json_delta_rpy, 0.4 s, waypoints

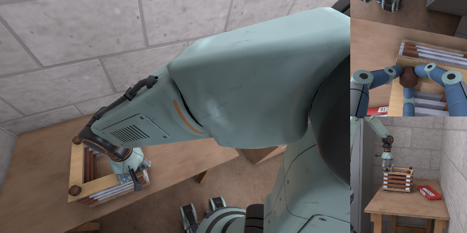R 226 297 185, 1 1 -100, 18 98 1, 24, tips 0 -20 146, 17 9 146, -17 10 146. Base. Head -13 53. Camera 47 194 681, 59 -13 -80, -22 -98 0

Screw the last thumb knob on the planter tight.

{"arm": {"position": {"x": 0.2, "y": 0.2, "z": 1.2}, "rotation": {"roll": 0.3, "pitch": 0.5, "yaw": -49.7}, "grip": 0.07, "thumb": {"thumb_x": 0.0, "thumb_y": 8.0, "thumb_z": -3.2}, "index": {"index_x": -10.8, "index_y": -4.2, "index_z": -5.0}, "middle": {"middle_x": 10.4, "middle_y": -8.0, "middle_z": -6.0}}, "base": {"forward": 0.1, "left": 0.2, "turn_left": 0.0}}
